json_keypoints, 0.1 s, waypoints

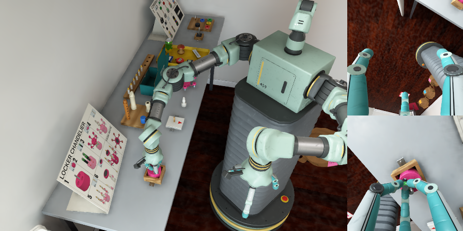R 626 -180 86, 0 0 -100, -41 -91 0, 10, tips 0 -13 146, 12 6 147, -11 7 146. L 556 259 401, 0 0 -100, 0 -100 0, 142, tips 0 82 147, 71 -41 147, -71 -41 147. Base. Camera 1022 478 1236, -43 -54 -72, -77 64 -2
{"right": {"points": [626.0, -180.3, 205.9, 631.8, -166.8, 85.8, 619.6, -193.9, 85.9], "thumb": [0.0, -12.7, 145.6], "index": [11.6, 6.2, 146.8], "middle": [-10.9, 6.6, 146.3]}, "left": {"points": [556.0, 259.5, 521.3, 555.8, 178.3, 401.4, 555.8, 340.4, 401.3], "thumb": [0.0, 82.0, 146.6], "index": [71.1, -41.0, 146.5], "middle": [-71.1, -41.0, 146.5]}, "base": [0.0, 0.0, 0.000]}

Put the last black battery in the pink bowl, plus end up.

{"right": {"points": [625.2, -180.5, 195.9, 629.9, -171.2, 75.9, 621.5, -189.4, 75.8], "thumb": [0.0, -6.8, 142.3], "index": [4.1, 2.4, 143.4], "middle": [-3.0, 2.5, 142.2]}, "left": {"points": [556.1, 259.0, 521.0, 556.1, 177.9, 401.1, 556.0, 340.0, 401.0]}, "base": [0.0, -0.3, 0.000]}
